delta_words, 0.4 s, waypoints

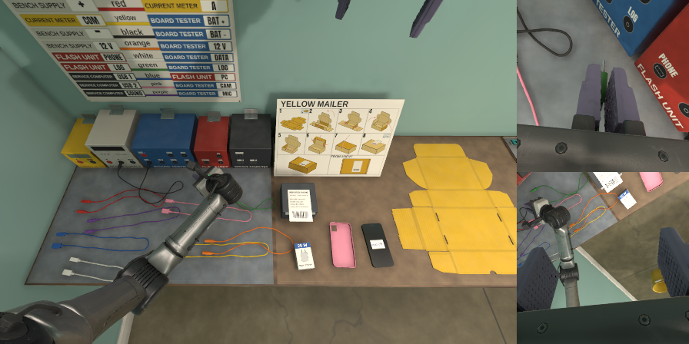R 172 180 355, 0 100 0, 90 0 -43, 94. L -210 737 384, -67 53 51, 61 0 79, 9. Base. Camera 823, 0 88 48, 100 0 0

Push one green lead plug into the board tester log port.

R right 0 L left 34 away 6 cw 26 close 9 B500500500
